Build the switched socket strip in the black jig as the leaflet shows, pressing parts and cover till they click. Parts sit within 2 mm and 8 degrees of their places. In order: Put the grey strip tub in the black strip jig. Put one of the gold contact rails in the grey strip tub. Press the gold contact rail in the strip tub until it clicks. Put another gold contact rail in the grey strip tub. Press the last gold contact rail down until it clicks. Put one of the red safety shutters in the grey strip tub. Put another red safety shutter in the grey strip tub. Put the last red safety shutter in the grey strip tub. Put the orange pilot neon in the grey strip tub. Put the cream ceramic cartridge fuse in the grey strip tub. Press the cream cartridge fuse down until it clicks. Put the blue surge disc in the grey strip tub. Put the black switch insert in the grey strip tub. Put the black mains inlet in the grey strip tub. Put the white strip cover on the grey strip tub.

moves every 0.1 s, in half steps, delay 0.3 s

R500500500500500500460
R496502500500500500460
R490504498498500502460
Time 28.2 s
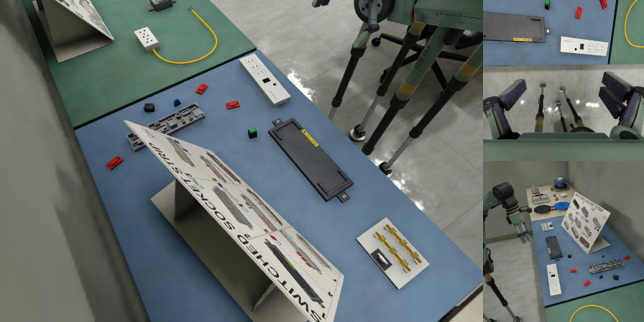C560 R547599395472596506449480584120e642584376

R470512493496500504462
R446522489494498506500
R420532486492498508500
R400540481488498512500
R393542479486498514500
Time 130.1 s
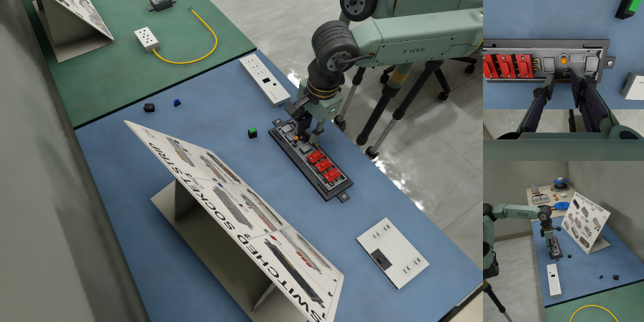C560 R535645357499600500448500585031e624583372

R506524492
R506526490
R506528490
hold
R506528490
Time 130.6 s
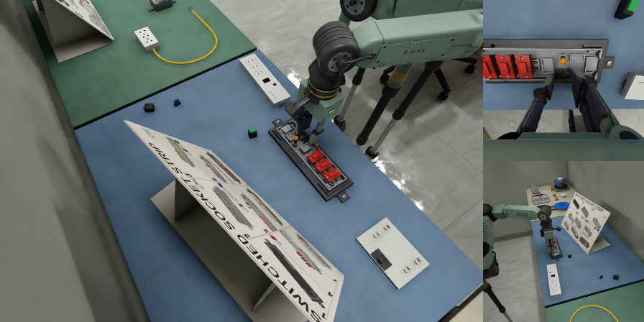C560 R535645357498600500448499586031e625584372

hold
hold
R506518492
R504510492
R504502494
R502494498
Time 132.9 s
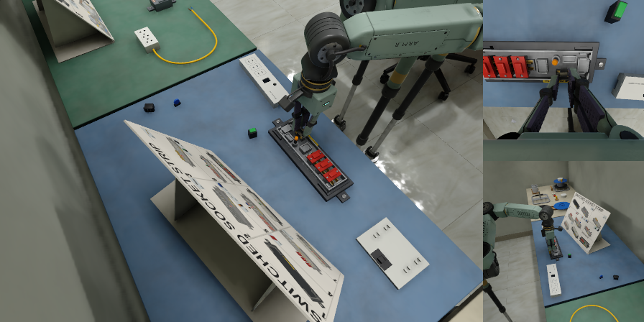C560 R532643359501600499448501585012e621581371

R500504500
R500510500502500502500
R500514500
R502514500
R500512500
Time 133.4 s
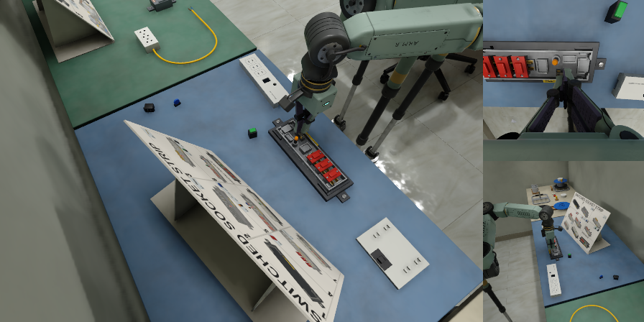C560 R532643359501600499448501585000e621581371

R500516500
R500520500
R500522500
R500524500
hold
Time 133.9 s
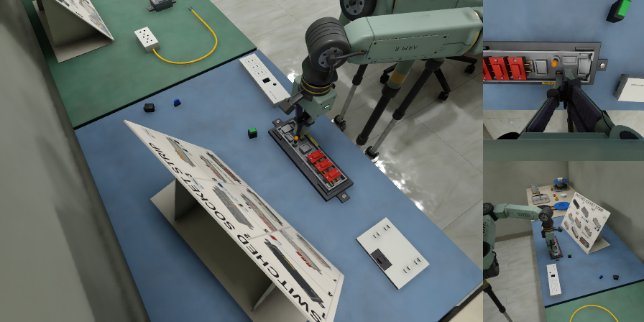C560 R532645359500600500448500585000e622583371

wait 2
R500518502
R500512502
R498512504
R498512504
R498512506
hold
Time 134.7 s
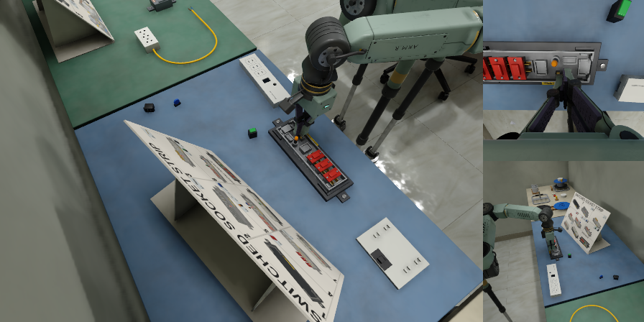C560 R532645359500600499448500585000e622582371

R496510504
R498514504
R498516504
R498518502
hold
hold
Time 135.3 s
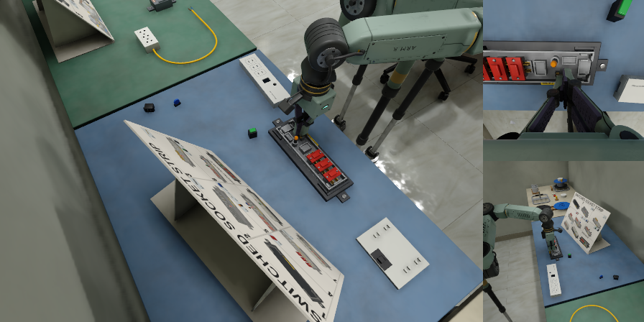C560 R532646359500600499447501585000e622583371

hold
R498506502
R498492500
R498482500
R494474502500500502500
R478476513498498506500
R455480523496498512518
R429490538492496518500
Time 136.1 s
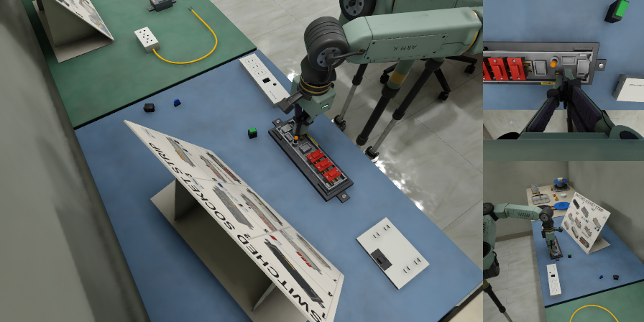C560 R532644359500600500448500585000e622582371

R407496548489494524500e456498481
R393502555491494526500e447502475
R390502557491494528500e439508472
R386504561491492530500e431530464
R388504559491492530500e425528468
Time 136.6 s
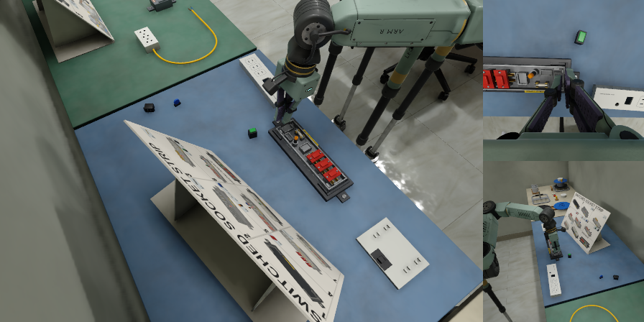C560 R518640367488599494445498584008e616580369

R386504557491494532500e419512478
R386502559491494532500e412498486
R388502559491494530500e406498490
R392504557491494530500
R403504549493496528500
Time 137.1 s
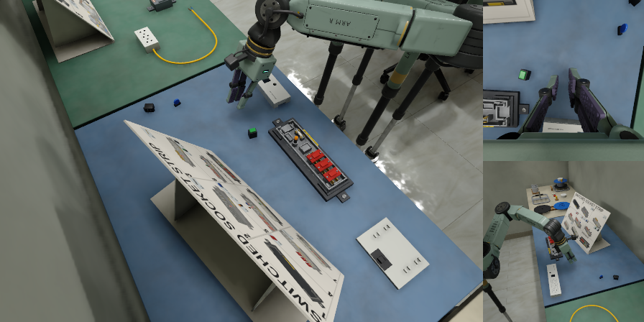C560 R488641382464592485442490581018e596583362

R417502544495496524500
R443502529498498516500
R470500513498498510500
R490500504
R498500500
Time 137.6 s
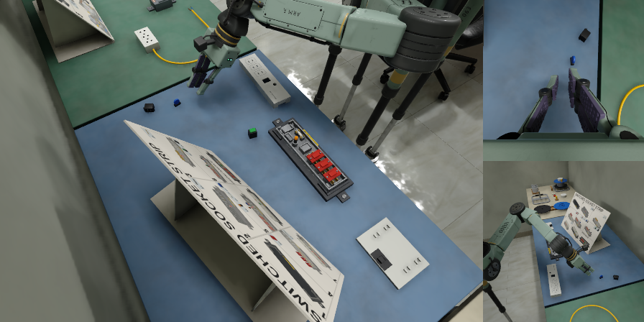C560 R462641396445580478441481579018e572584361

hold
hold
hold
R498502498502500496500
R494502496504500488500
R482504492509502472500
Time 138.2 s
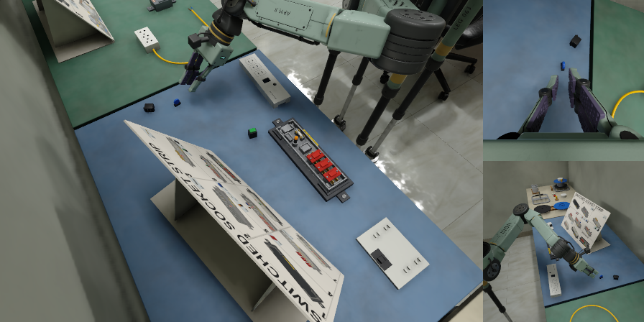C560 R458641397441578476441480578018e568584361

R470506487515502456500
R460510481524502441500
R460512481526502437500
R466520485523502445500
R474528491517502458500
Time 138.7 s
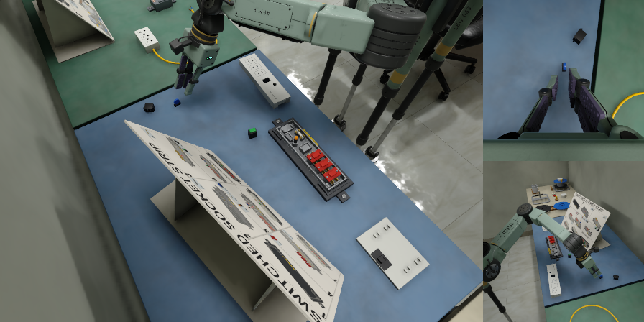C560 R454643395462591484438488577018e560583363

R484528494509502476500
R492524496502500490500
R498514496500500496500
R500508498500500500482
hold
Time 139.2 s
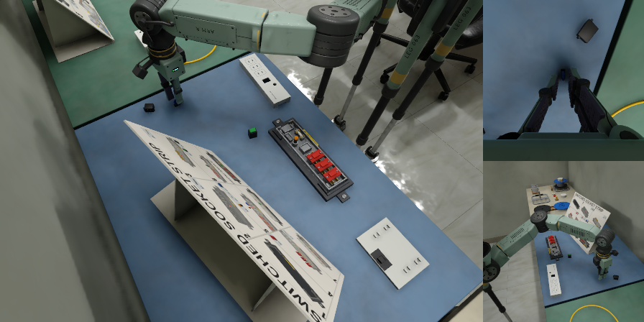C560 R447648392499600500437499578018e536588371

R500500500
hold
hold
hold
hold
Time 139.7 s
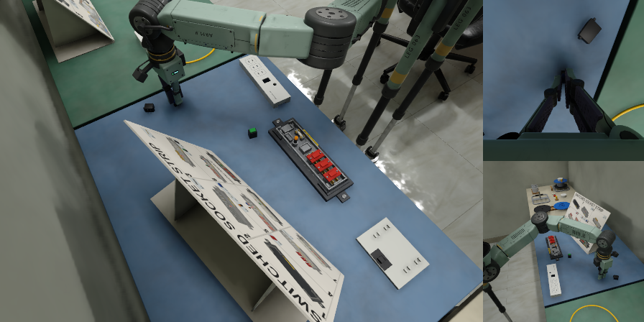C560 R447650392500600500437500578004e535589371

hold
hold
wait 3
R500490500500498500500
R504478498500496500500
R522460491500488500500
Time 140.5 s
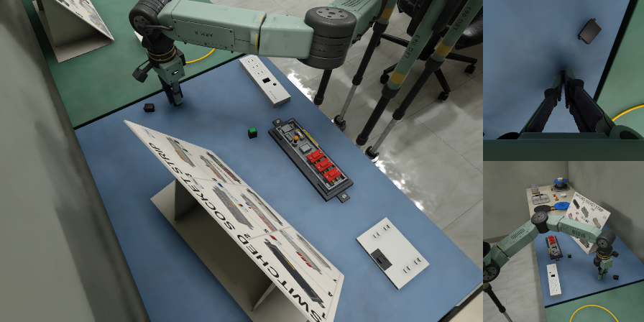C560 R447650392500600500437499578004e535589371

R545450479500478500500
R575458464500460500500
R601474455500446498500
R613488449502440498500
R619490447502436498500e617504465
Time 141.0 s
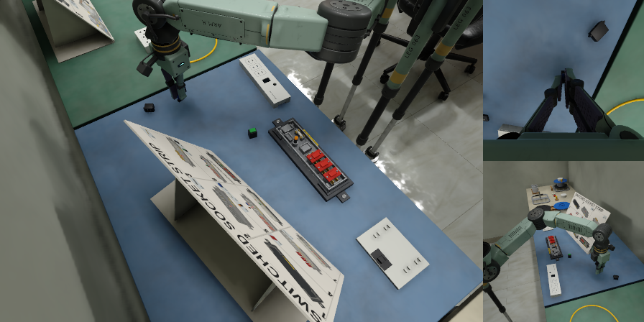C560 R453641389499600500428499569004e540585370

R619490445500434498500e619514471
R619492445500436498500
R624492443502434498500
R623490445502434498500e624490509
R623490445502434498500e620514509
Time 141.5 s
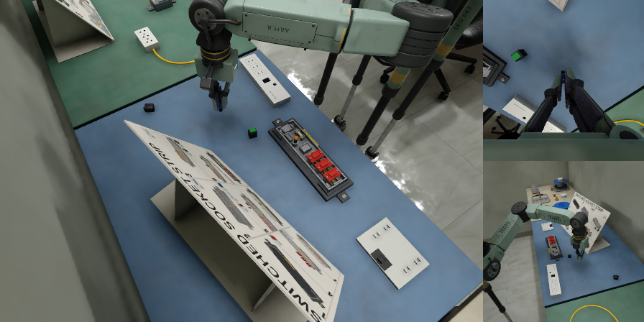C560 R483638375499600499402499520004e570582362

R615492447500438498500e610518515
R601496453500444498500
R579504464500456498500
R549522477500474498500
R522534489500488498500
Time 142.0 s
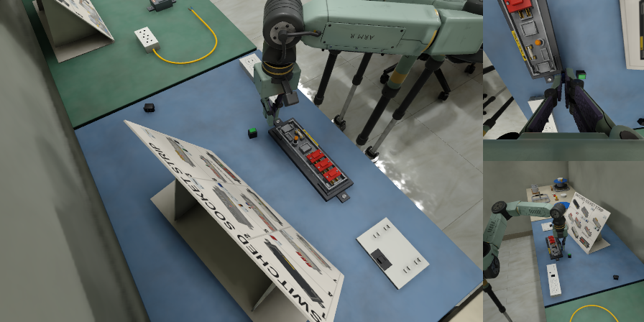C560 R515635361499600499407499464004e603582364

R506532496
R502522500
R500510500
hold
hold
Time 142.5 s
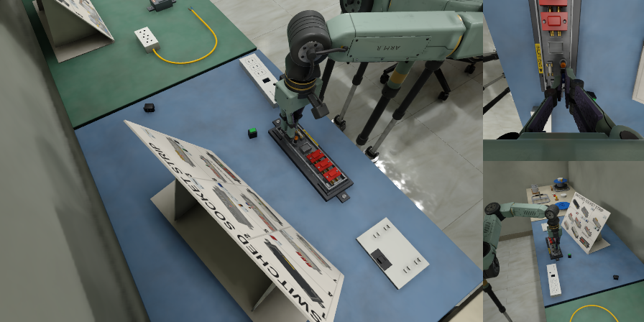C560 R523641357500600500414500448004e613583367

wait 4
R500502502
R498504502
R498506502
R500506502
R500506502
R500506500
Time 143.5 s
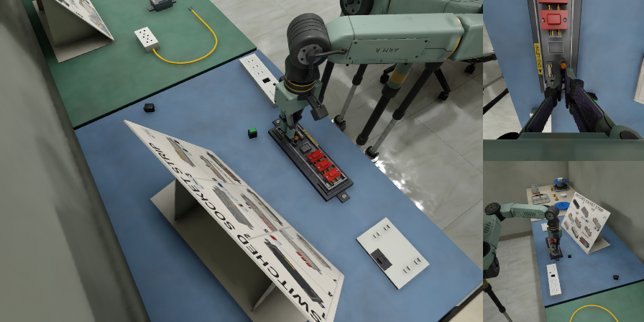C560 R523642358500600499414500448004e613584366

R500506500
R500506500
hold
hold
hold
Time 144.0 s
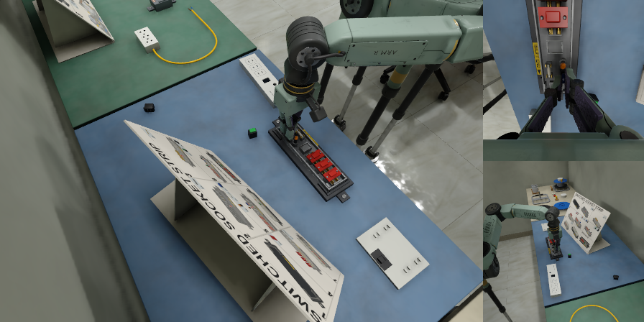C560 R523644358500600500414500448004e613585366

R500504500
R500510500
R500514500
R500516500
R500516500502500500500
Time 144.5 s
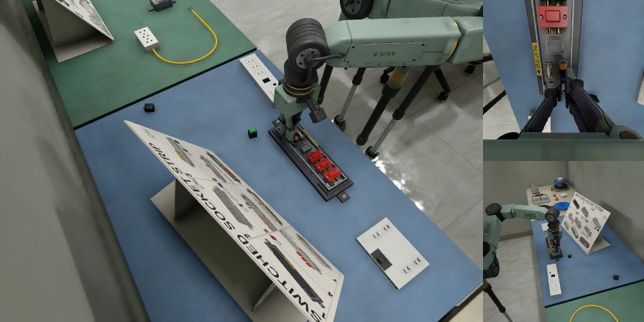C560 R523645358500600499414500448004e613585366

hold
R500508500
R500502500
R500500500
hold
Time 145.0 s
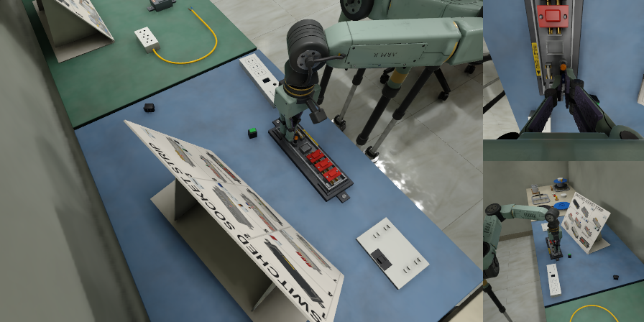C560 R523645358500600500414499448004e614585366

hold
R500500500500500500510
R500500500500500500509
hold
hold
R500496500
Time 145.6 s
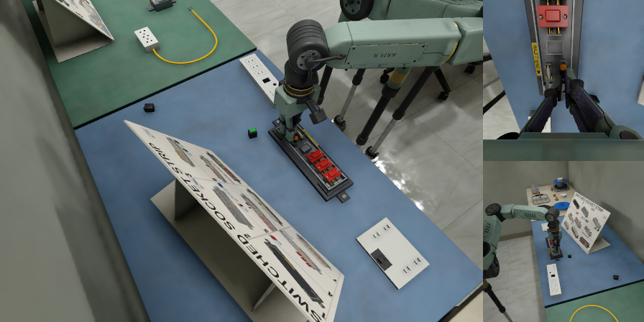C560 R523645358500600500414500448006e614585366

R500490500
R498476502
R496460502498502502500
R488460510492506508500
R473472521482510518500
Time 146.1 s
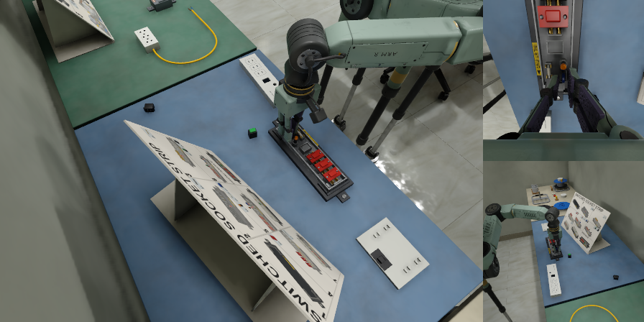C560 R523644358500600500414500449015e614585366

R457490535469514525519e516502506
R443502545459520531500
R441508546457522533500
R445506545461520529500
R459504535471516521500
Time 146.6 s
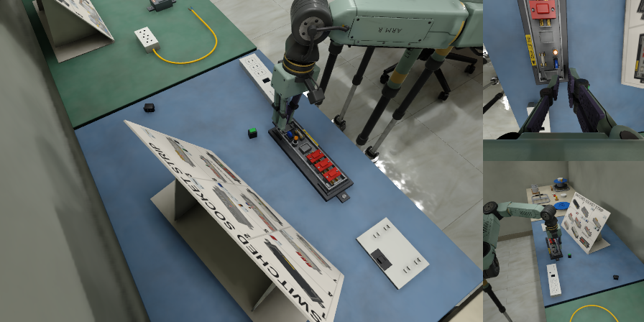C560 R518637362488598487412484456016e615582368

R475504521482510514500
R490502508492504508500
R498500502
hold
hold
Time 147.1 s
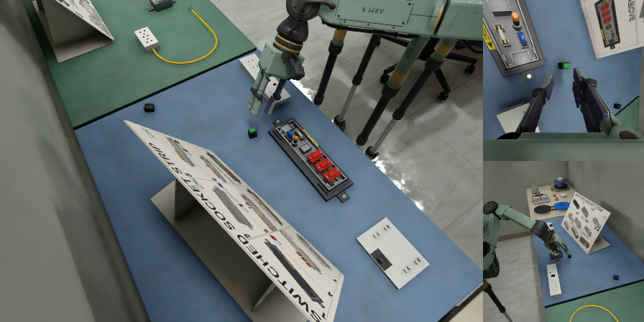C560 R506638372465586463413455478034e614581368

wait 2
R498500498502500496500
R494502492508500492500
R488508482519500480500
R485514474531500471500
R481518467539500461500
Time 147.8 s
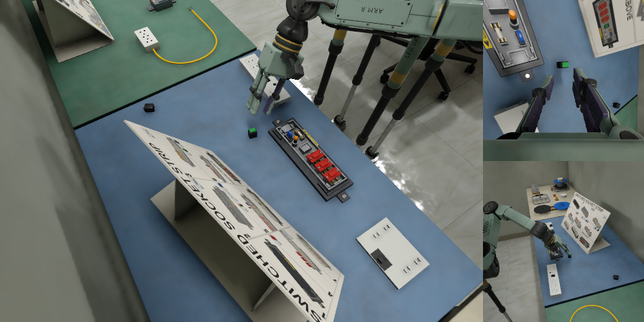C560 R505638372465586463413455478034e614581368

R481520465543498459500
R483528474535498467500
R488536484521500479500
R494534490510500488500
R498526496
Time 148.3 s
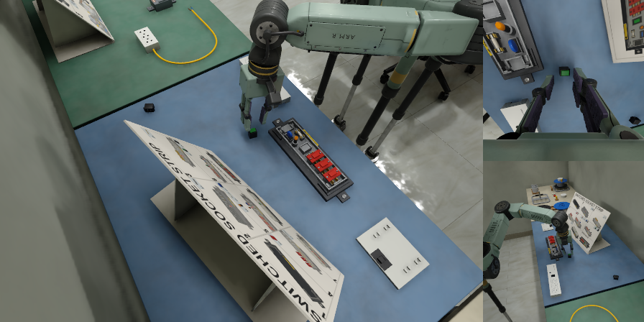C560 R501642364493599493405491469034e598582363

R500514498
R502506500500500500476
hold
hold
hold
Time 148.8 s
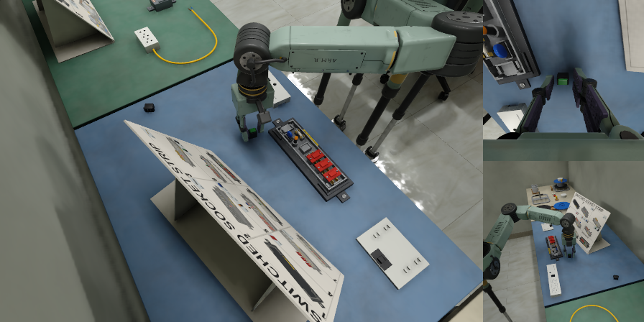C560 R500649362500600500405500469034e590586360

hold
hold
hold
hold
hold
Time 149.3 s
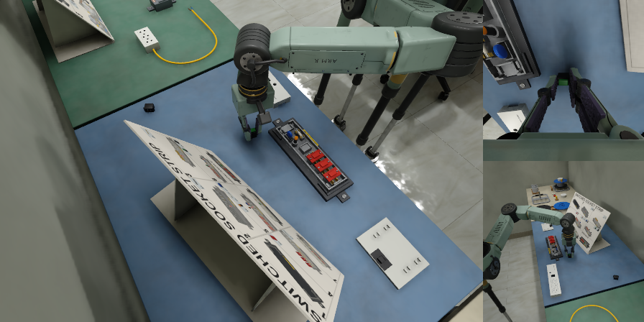C560 R500649362500600500405500469020e590586360

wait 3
R500492500500502500500
R502478498500506500500
R506452496500518500500
R514434494500534500500
R522438491500554500500
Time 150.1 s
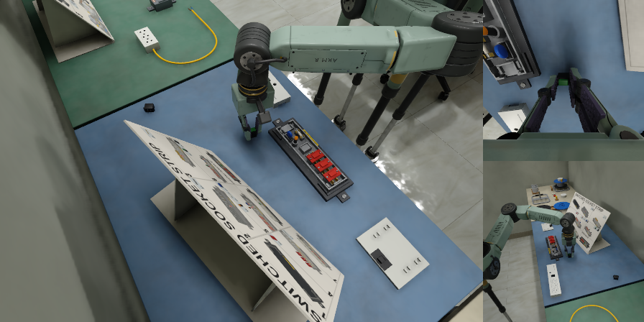C560 R500648362500600500405500470020e590586360

R528456489500570500500e524510501
R530478487500580500500
R532494485500582500500
R532500485500582500500
R532502487500582500500
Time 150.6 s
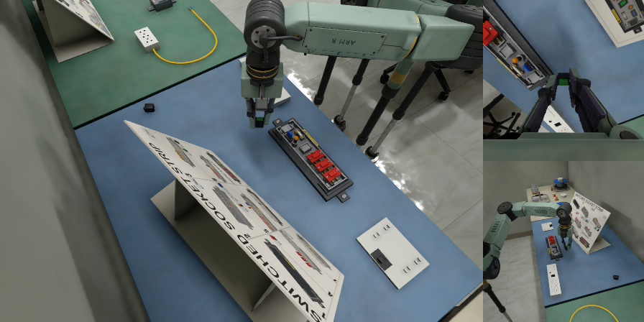C560 R505635360500600500401500513020e595583361

R530500487500582500500e524516501
R532500487500582500500e530496509
R532500487500582500500e530498509
R532500487500580500500e528506507
R532500485500582500500e530494511
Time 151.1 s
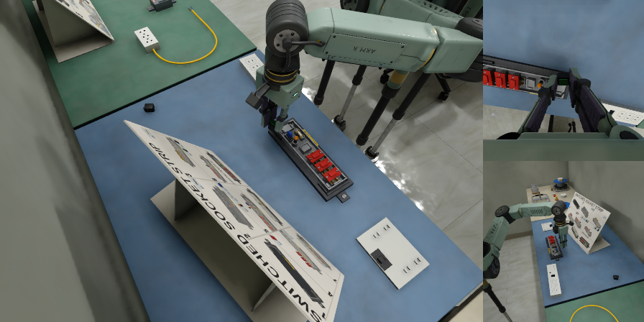C560 R514634356499600500437499577020e602590361

R532500487500580498500e528500509
R532500487498582500500e528498511
R532500487500584500500e530494513
R532500487500582500500e528500511
R532500487500580500500e526514507
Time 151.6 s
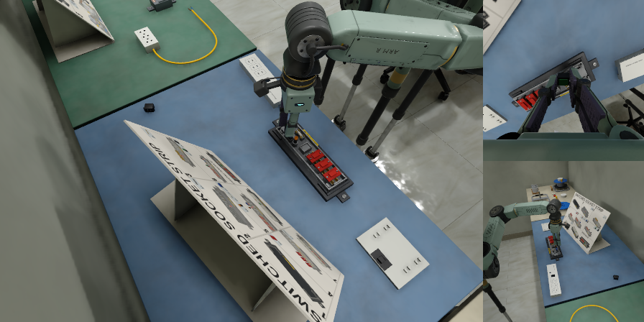C560 R522634353500600500505500600020e610589363

R530502487500578500500e526496513
R528504487500572498500e524494513
R520514491500554498500e520508507
R514526494500538500500
R506528498500520500500
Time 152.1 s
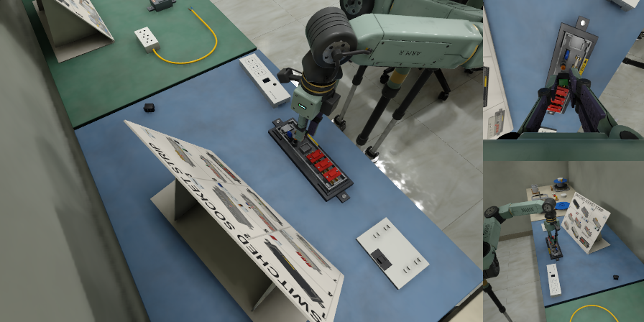C560 R531635349500600500570500571020e618590366

R502520500
R500510500
R500504500
hold
hold
